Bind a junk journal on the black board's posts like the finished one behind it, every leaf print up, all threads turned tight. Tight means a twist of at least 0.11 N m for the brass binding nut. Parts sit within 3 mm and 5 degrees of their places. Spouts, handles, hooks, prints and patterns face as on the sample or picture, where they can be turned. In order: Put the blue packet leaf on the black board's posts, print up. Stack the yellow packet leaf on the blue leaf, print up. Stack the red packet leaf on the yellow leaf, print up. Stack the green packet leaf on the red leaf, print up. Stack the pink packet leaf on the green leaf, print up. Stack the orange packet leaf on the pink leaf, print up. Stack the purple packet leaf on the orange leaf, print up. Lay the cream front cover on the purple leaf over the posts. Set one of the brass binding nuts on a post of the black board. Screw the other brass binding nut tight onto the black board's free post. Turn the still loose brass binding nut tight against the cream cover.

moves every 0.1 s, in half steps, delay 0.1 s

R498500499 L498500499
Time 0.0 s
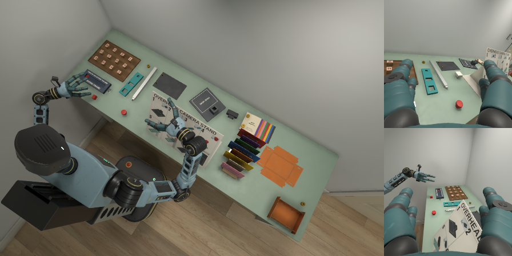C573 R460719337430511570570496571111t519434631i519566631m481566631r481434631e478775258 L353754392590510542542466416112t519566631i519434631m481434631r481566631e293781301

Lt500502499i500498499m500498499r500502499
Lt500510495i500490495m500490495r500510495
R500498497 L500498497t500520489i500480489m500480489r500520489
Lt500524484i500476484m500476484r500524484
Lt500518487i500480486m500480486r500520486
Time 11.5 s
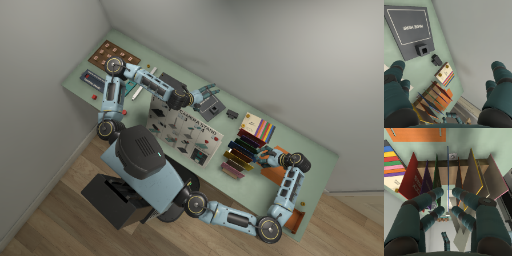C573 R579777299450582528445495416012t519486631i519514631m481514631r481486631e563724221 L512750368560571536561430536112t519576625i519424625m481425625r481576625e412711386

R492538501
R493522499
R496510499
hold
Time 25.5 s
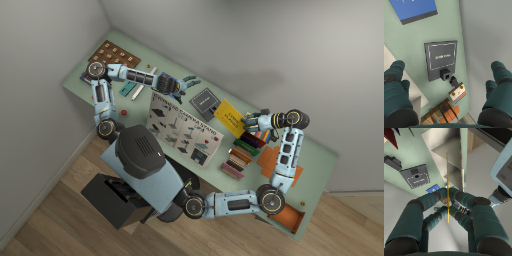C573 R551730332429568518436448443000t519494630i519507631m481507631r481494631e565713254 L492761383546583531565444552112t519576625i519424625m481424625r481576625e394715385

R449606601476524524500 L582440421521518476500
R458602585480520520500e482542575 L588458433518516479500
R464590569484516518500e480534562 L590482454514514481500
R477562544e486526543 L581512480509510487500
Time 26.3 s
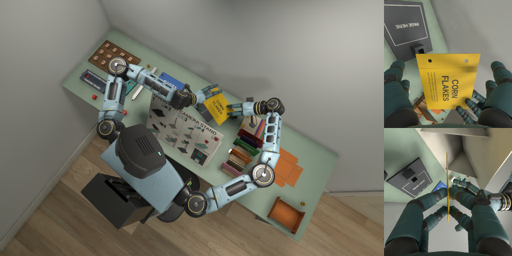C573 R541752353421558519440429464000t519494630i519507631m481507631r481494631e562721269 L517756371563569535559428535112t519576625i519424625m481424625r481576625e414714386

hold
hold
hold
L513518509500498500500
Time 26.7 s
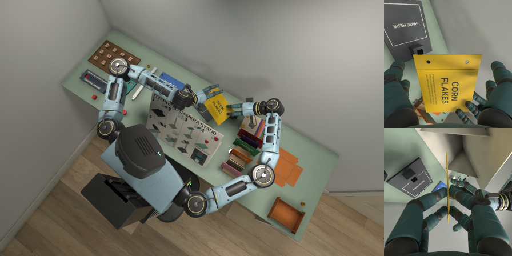C573 R541752353421558519440429464000t519494630i519507631m481507631r481494631e562721269 L517757371564569535559427535112t519576625i519424625m481424625r481576625e414714386

L525532517501496498500
L524532515
hold
L503506503500498500500
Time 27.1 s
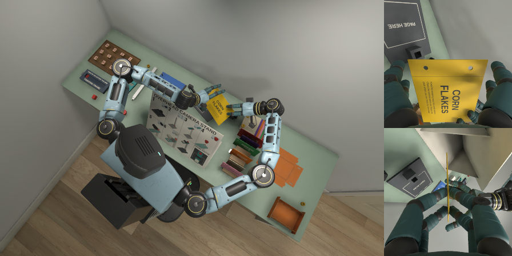C573 R541753353421558519440429464000t519494630i519507631m481507631r481494631e562721269 L521762374563568536558427536112t519576625i519424625m481424625r481576625e417716386

hold
hold
hold
Lt500489506i500513506m500513506r500487506
L498500499
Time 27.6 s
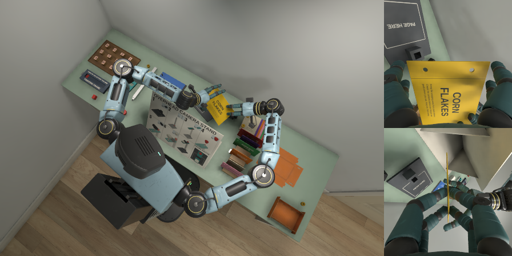C573 R541752353421558519440429464000t519494630i519507631m481507631r481494631e562721269 L521762374563569537558427536112t519575625i519424626m481424625r481576626e418716386

Lt500489505i500512505m500512505r500488505
Lt500501500i500499500m500499500r500501500
Lt500498501i500504502m500504502r500496502
Lt500497501i500507502m500506502r500493502
Lt500494502i500509503m500508503r500491503
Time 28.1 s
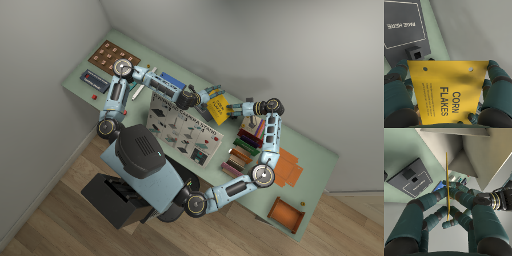C573 R541753353421558519440429464000t519494630i519507631m481507631r481494631e562721269 L521762374563569537558427536112t519569630i519432629m481431629r481569629e418716386

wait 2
Rt500505497i500490495m500490495r500510495
Rt500502499i500497498m500497498r500503498
Rt500499500i500501500m500501500r500499500
Rt500497500i500503500m500503500r500497500
Rt500495500i500505500m500505500r500495500
Rt500493500i500506500m500506500r500494500
Rt500495500i500504500
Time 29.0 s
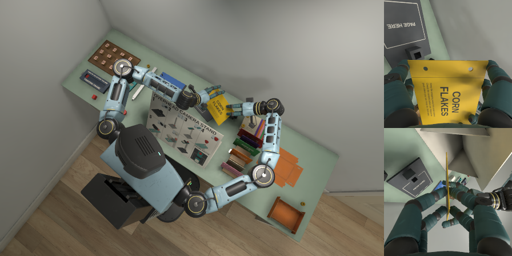C573 R541752353421558519440429464005t519489630i519511631m481511631r481489631e562721269 L521762374563569537558427536112t519568630i519432629m481432629r481568629e418716386

hold
R503496497m500501500
R524480491
R550466485501498498500 L495500503
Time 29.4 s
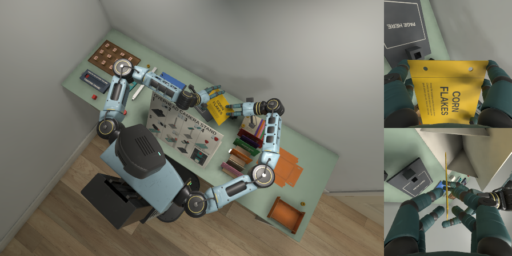C573 R542752352421558519440429464012t519485630i519514631m481514631r481486631e562721269 L521762374563569537558427536112t519568630i519432629m481432629r481568629e418716386

R573470468509492489500 L474508520499498502500
R586486453517486480500 L448520542495496506500e442504505
R587506440524480476500 L416532562488490514500e419502504
R582520436528478471500 L393540577480484523500
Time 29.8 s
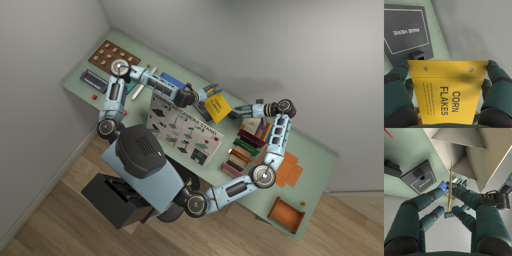C573 R556749346424562519437437455012t519485630i519514631m481514631r481486631e563719267 L514765379560571536560430539112t519568630i519432629m481432629r481568629e410717387

R578528435529476470500 L381546582475480529500
R578532435528476468500 L375548585471478530500
R578534435528474468500 L374550587470478532500
R578534435528474468500 L373550588471478533500e430506486
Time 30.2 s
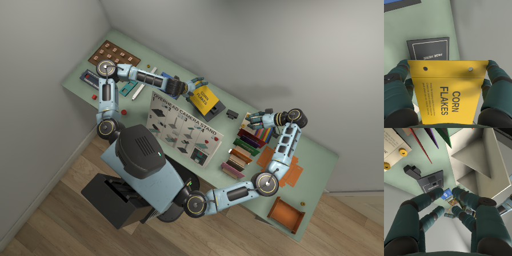C573 R569754336433571521435457437012t519485630i519514631m481514631r481486631e565720259 L495773393544585531564447556112t519568630i519432629m481432629r481568629e395719386

R576534437530474468500 L373550588471478533500
R576534437530476468500 L374550587471478533500
R575534435530476468500 L374550587471478533500
R574536437528478468500 L373550585471478533500
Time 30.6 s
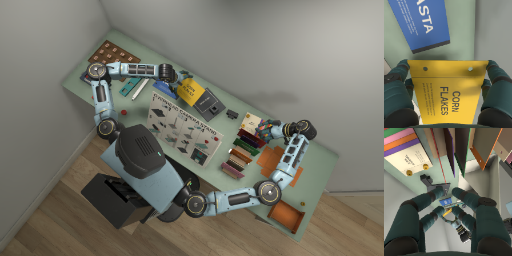C573 R582760325443578525439481423012t519485630i519514631m481514631r481486631e566721251 L474782408524595520564469570112t519568630i519432629m481432629r481568629e386720383

R559548451521482476500 L373550585471478533500
R539560465514486483500e504514480 L375552585472478532500
R519548482 L390566574475480529500
R508528491 L413578560482484524500
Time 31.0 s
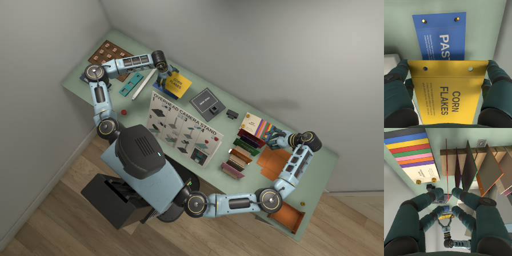C573 R590769319449581528445495416012t519485630i519514631m481514631r481486631e567723246 L454791422505600506558492581112t519568630i519432629m481432629r481568629e384722383

L444582536488490516500
L471572518
L489548504
L496524499
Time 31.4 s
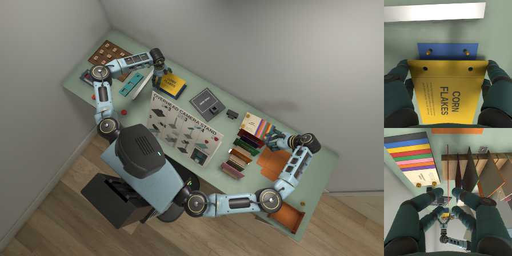C573 R591770319450582528446496416012t519485630i519514631m481514631r481486631e567723246 L447803427498600500555501583112t519568630i519432629m481432629r481568629e388726384

L498508499
hold
hold
R490524502 L493500502
R483550504 L486500507
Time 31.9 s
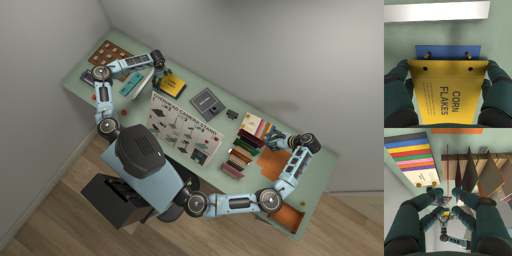C573 R591770319450582528446496416012t519485630i519514631m481514631r481486631e567723246 L447804427498600500555501584112t519568630i519432629m481432629r481568629e388726384

R480564504 L481502510
R483560504 L480502511500500497500
R489548501 L483504507
R492538501 L490508502
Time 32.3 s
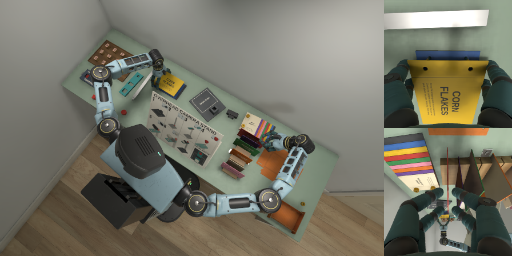C573 R588780320450582528446495416012t519485630i519514631m481514631r481486631e567727245 L444804429498600500555501583112t519568630i519432629m481432629r481568629e386727384

R496524499 L497512500
L498514499
L501516498
L500516497
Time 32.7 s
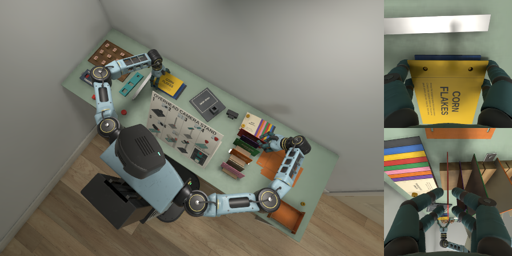C573 R588784320450582528446496416012t519485630i519514631m481514631r481486631e567728246 L443807429499600500555500583112t519568630i519432629m481432629r481568629e387727384

L498512499
L497508500
L497504500
L497504497
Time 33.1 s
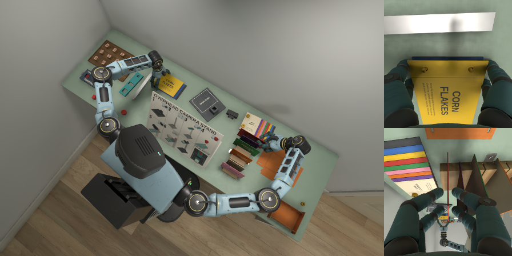C573 R588784320450582528446496416012t519485630i519514631m481514631r481486631e567728245 L443809429499600500555500583112t519568630i519432629m481432629r481568629e387728384

L500502497
hold
hold
L498500499
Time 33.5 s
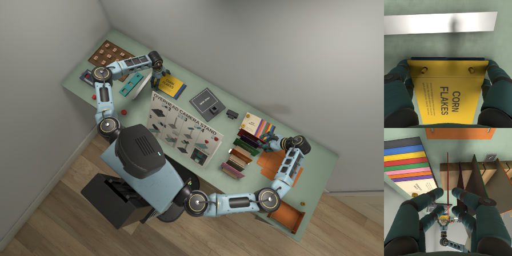C573 R588784320450582528446496416012t519485630i519514631m481514631r481486631e567728245 L443809429499600500555500583112t519568630i519432629m481432629r481568629e387728384

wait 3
R496502499t500503500i500496500m500495500r500505500 Lt500497502i500506503m500504502r500494503
R496506499 L498498499t500499501i500502501m500501501r500498501
Rt500503500i500496500 Lt500501499i500499500m500499499r500501500
R497504497501500498500t500503501i500496500m500495500r500505500 Lt500503498i500497499m500497498r500503499
Rt500503500i500496500m500495500r500505500 Lt500505497i500496498m500495497r500505498
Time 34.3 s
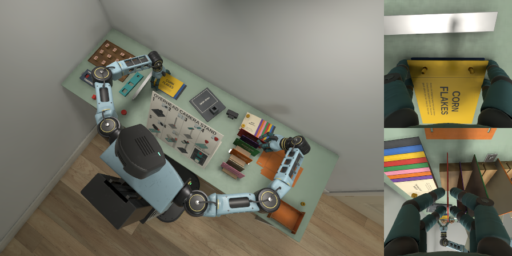C573 R587785320450582528446496416005t519489630i519510631m481510631r481490631e567728245 L443809429499600500555500583112t519569629i519430629m481430629r481569629e387728384

R498496499t500504500i500496500m500495500r500505500 L500492497t500507495i500491494m500494496r500509494e507490504
R498478499t500505500i500496500m500501500r500499500 L500464497t500504497i500494496m500496498r500506496e497482500
R499456502i500501500 L507432492501500498500i500497498
R493424505t500501499i500495498m500494497r500507497 L528410471508504494500
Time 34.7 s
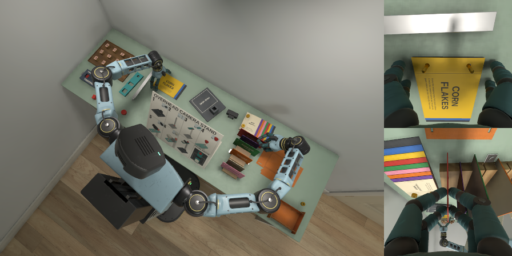C573 R587783320450582529445496416000t519492631i519508632m481508632r481491632e567728245 L443807429499600500555500583112t519575625i519423625m481425625r481576625e386726384

R485396511t500504497i500489495m500488495r500512495 L556404442515510486500r500499500
R467376522t500507495i500483491m500483492r500516492 L578408422520516480500t500501500i500501500
R449370535499500502500t500508496i500485493m500485493r500515493 L590414409521518476500
R431374549496504505500i500487493e496450523 L600420404524520473500
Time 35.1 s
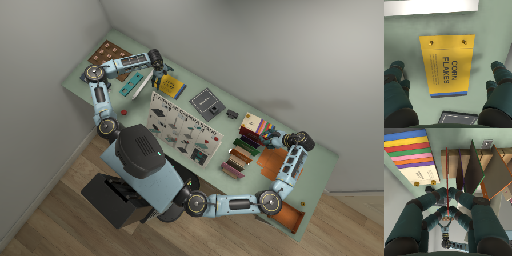C573 R584767323451582529445497416000t519493630i519506630m481506631r481493631e567722244 L453791420507599509559489580112t519576625i519424625m481424625r481576625e381722382

R420390555492508509500e495456536 L601422400522520472500e500482500
R419426557484514518500 L602424401522520472500
R421462554478518526500 L601422400522520472500
R426490552474522530500 L602424398524520473500
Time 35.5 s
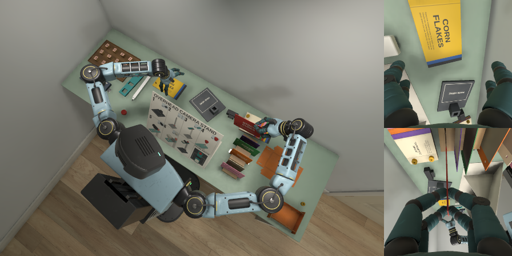C573 R572750332447581527441488420000t519493630i519506630m481507631r481494631e566716251 L470778405523595521564469570112t519576625i519424625m481424625r481576625e382719382

R427502550471524530500 L604424399524522473500
R427506550471524530500 L602424401524522473500e556474517
R425506549471524530500 L601424400522522472500e569470515
R427508548470526532500 L601424400523520470500e579466513
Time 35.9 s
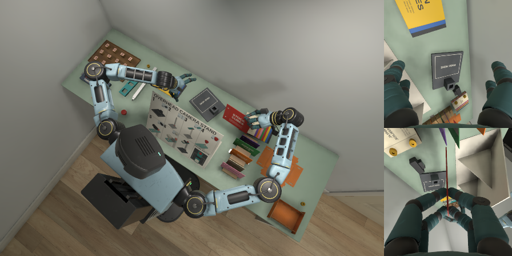C573 R560750341437575522435465432000t519493630i519506630m481507631r481494631e565717259 L487766389540587530566450557112t519576625i519424625m481424625r481576625e391715384

R427508548470526532500 L602426401523520470500
R428506549472526532500 L606436409524520473500
R428506549472524532500 L608456425521518476500
R435506544475522529500 L599494459516514482500
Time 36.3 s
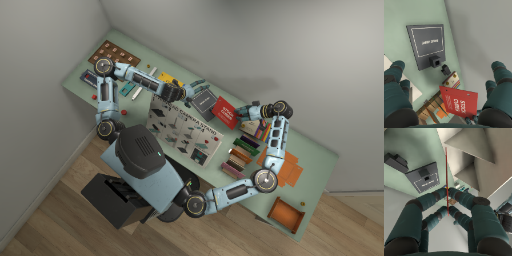C573 R548751349427566519435443449000t519493630i519506630m481507631r481494631e563719267 L504754373556575535562434542112t519576625i519424625m481424625r481576625e406710386

R444506536477520523500 L580528493
R463504524485514514500 L550536509
R480500511493506508500 L523524510
hold
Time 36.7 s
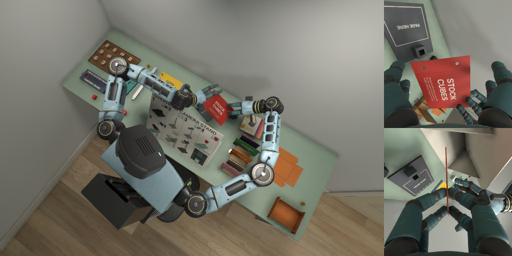C573 R540752355422559520438430463000t519493630i519506630m481507631r481494631e561721270 L517757371562570536560428535112t519576625i519424625m481424625r481576625e415713386

hold
hold
L499500502
L496502499497496497500
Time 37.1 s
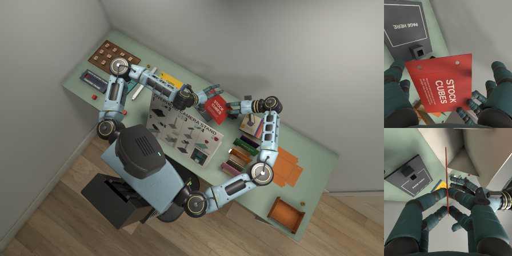C573 R540752355421558520439430464000t519493630i519506630m481507631r481494631e561721271 L518757371562569536560428535112t519576625i519424625m481424625r481576625e415713386

L492508493492490493500e500502500
L491512486491484489500
L488514484489482488500
L489512485491484489500
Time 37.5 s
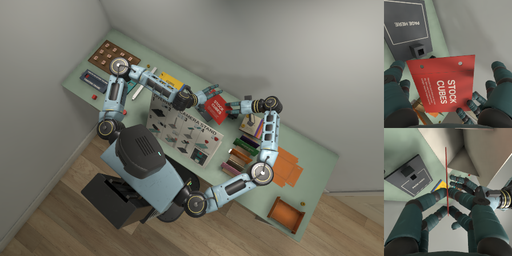C573 R540752355421558520439430463000t519493630i519506630m481507631r481494631e561721271 L517759370563568537555427541112t519576625i519424625m481424625r481576625e415714386

hold
hold
hold
hold
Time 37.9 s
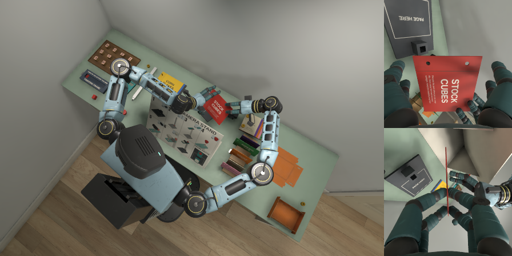C573 R540752355421558520439430463000t519493630i519506630m481507631r481494631e561721271 L516760369563567538550427547112t519576625i519424625m481424625r481576625e415715386

L512514505
L525526511
L524526513
L513516506
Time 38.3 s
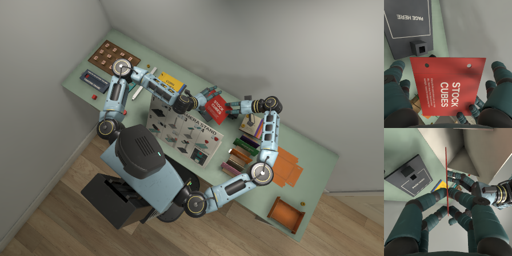C573 R540752355421558520439430463000t519493630i519506630m481507631r481494631e561721271 L519763370563567538550427547112t519576625i519424625m481424625r481576625e418717386

hold
L498500499
hold
hold
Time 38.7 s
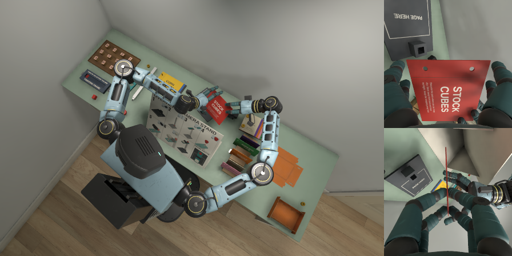C573 R540752355421558520439430463000t519493630i519506630m481507631r481494631e561721271 L520764371563567538550427547112t519576625i519424625m481424625r481576625e418717386

Lt500488506i500510506m500512506r500490506
hold
Lt500489505i500510505m500512505r500490505
Lt500502499i500501500m500499499r500498500
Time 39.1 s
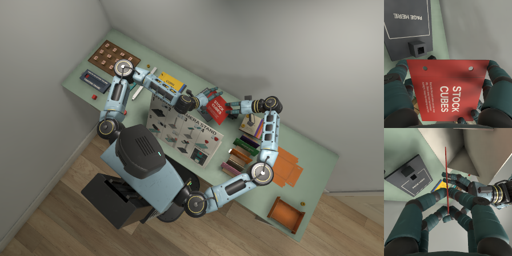C573 R540752355421558520439430464000t519493630i519506630m481506631r481493631e561721271 L520764371563567538550427547112t519568629i519431629m481431629r481569629e418717386

Lt500499500i500503501m500504502r500497501
Lt500497501i500507502m500508503r500493502
Li500507503r500493503
Lt500496502
Li500505502
hold
Ri500488494r500516492
hold
Rt500506498i500491496m500489496r500512495
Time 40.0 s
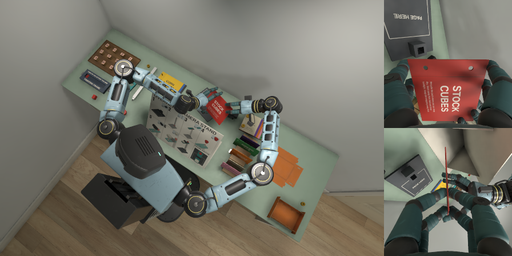C573 R540752355421558520439430464000t519493630i519506630m481507631r481493631e561721271 L520764371563567538550427547112t519568629i519432629m481432629r481569629e418717386

Rt500502499i500497498m500496498r500504498
Rt500499500i500501500m500501500r500499500
Rt500497500i500503500m500503500r500497500
Rt500495500i500504500m500505500r500495500
hold
Rt500499500
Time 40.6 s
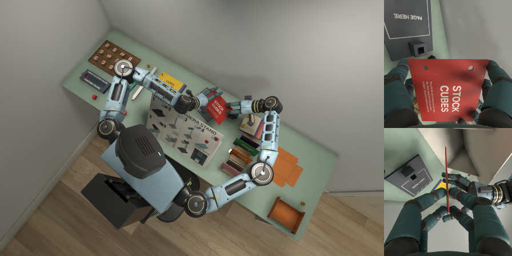C573 R540752355421558520439430463005t519489630i519510631m481511631r481489631e561721271 L520764371563567538550427547112t519568629i519432629m481432629r481568629e418717386

Rt500499500i500503500m500503500r500497500
R501496498t500499501i500503500
R522480493t500498501
R547466483501500498500 L494498500499498502500
R568470458508494491500 L474498517497498503500
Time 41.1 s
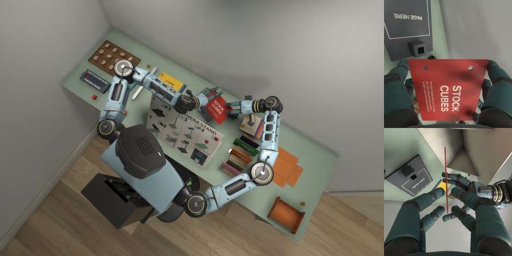C573 R542751355421558520439430463011t519486631i519513631m481514631r481486631e561720271 L520764371563567538550427547112t519568629i519432629m481432629r481568629e418717386

R578486435517486483500 L449492538496496507500
R575508417524480476500 L423464558491494513500
R569522409528476471500 L405440569484490521500e405464497
R565530408529476470500e522498421 L393440580476488527500e402466491
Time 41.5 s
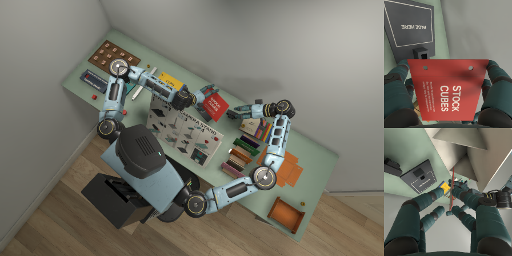C573 R554749345425564520436440453011t519486631i519514631m481514631r481486631e564719262 L511762377559572538552431550112t519568629i519432629m481432629r481568629e407715386

R562532408528476468500 L384462584472486532500e407482488
R562532408528474468500 L379494591471486533500e414498486
R562532408528474468500 L374520592471484533500e425508485
R562534408529474470500 L373536594473484534500
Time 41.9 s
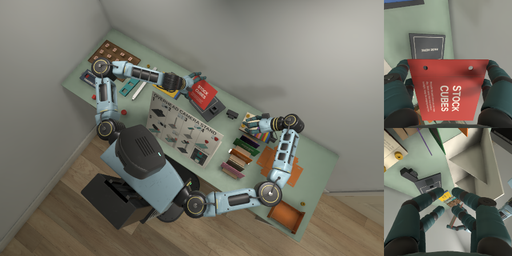C573 R565755330435573522435461435011t519486631i519514631m481514631r481486631e567719247 L493757392543585530558449563112t519568629i519432629m481432629r481568629e391713384

R562534408529474470500 L373542594471484536500
R562534408529476470500 L373544594471484536500
R558536412526476470500 L376550591471484536500
R545550430520482477500 L383566586474486533500
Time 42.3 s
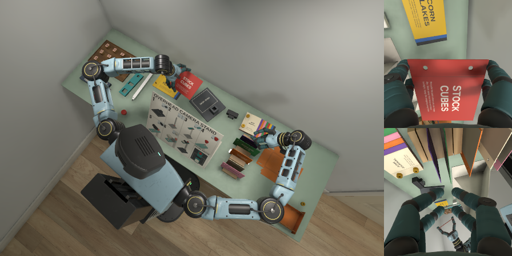C573 R576761315445579526440484422011t519486631i519514631m481514631r481486631e566721233 L472764407523596518560471575112t519568629i519432629m481432629r481568629e384716382

R529560451513486485500 L392588578477486530500
R515550473 L404608570479488527500
L415622561482490524500
L430628550486492519500e519528509
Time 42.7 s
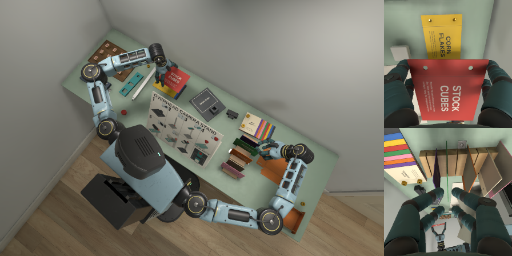C573 R581769307449581528445495416011t519486631i519514631m481514631r481486631e565723228 L455778420506600506557492581112t519568629i519432629m481432629r481568629e383720383

R500502497501500498500 L444628536490494515500e525526511
L465610522
L481588510
R498498499 L493554502
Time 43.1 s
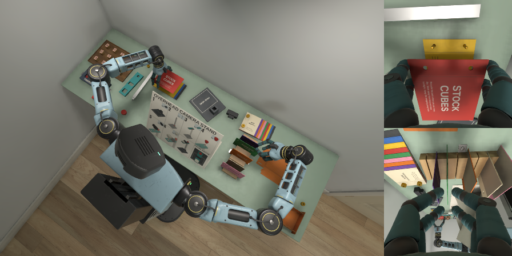C573 R581770307450582529445496416011t519486631i519514631m481514631r481486631e565724227 L447798426498600499555501583112t519568629i519432629m481432629r481568629e387725384

L497528497502498501500
hold
L498502499
hold
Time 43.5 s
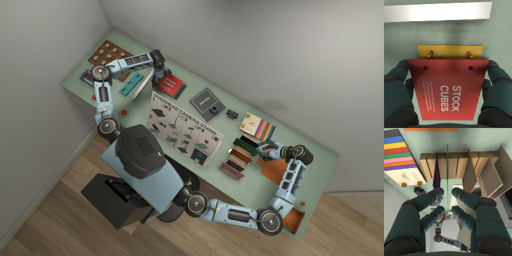C573 R581770307450582529445496416011t519486631i519514631m481514631r481486631e565724227 L446803426497600500554502584112t519568629i519432629m481432629r481568629e387726384

hold
R492524503 L493500505501502498500
R483548507498500499500 L488502508
R483562507 L484504512500502497500
